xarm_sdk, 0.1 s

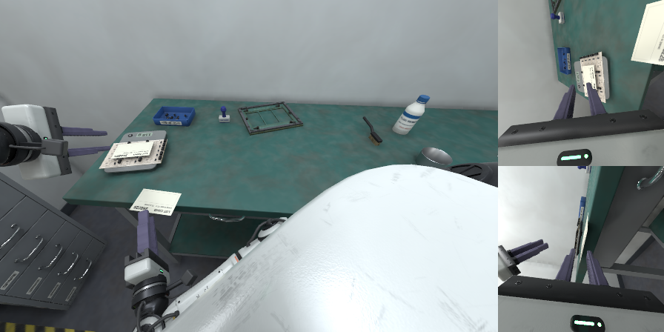R 492 11 4, 96 -29 0, 0 0 -100, 28. L 666 1 166, 60 -51 -61, -52 33 -79, 28. Camera 130 -52 466, 52 -45 -73, -65 -76 0
right.set_servo_cartesian([491.7, 10.6, 3.8, -90.3, 0.0, -106.8])
right.set_gripper_position(187)
left.set_servo_cartesian([666.2, 1.0, 165.7, -127.7, -3.8, -127.4])
left.set_gripper_position(186)

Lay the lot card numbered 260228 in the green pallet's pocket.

right.set_servo_cartesian([505.4, -3.9, 1.7, -89.9, -0.3, -106.8])
left.set_servo_cartesian([666.1, 0.9, 165.3, -127.6, -3.8, -127.4])
